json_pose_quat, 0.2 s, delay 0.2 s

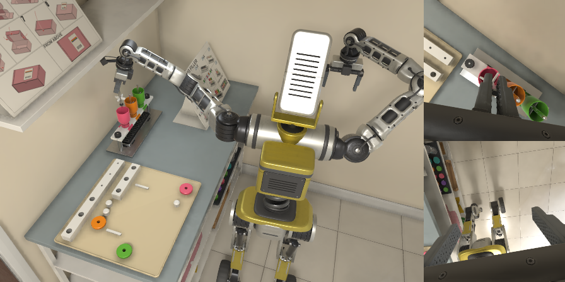R 366 -170 415, 0 0 -100, 0 -100 0, 110. L 235 751 319, -12 36 -93, 95 31 0, 8. Base. Camera -911 76 1250, 70 15 -70, 23 -97 2
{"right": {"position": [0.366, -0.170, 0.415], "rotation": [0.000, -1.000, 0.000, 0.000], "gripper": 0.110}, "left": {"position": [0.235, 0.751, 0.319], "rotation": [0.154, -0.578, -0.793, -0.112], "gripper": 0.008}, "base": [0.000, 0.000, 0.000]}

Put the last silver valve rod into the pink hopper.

{"right": {"position": [0.366, -0.171, 0.415]}, "left": {"position": [0.234, 0.749, 0.293], "rotation": [0.154, -0.579, -0.793, -0.112], "gripper": 0.000}}
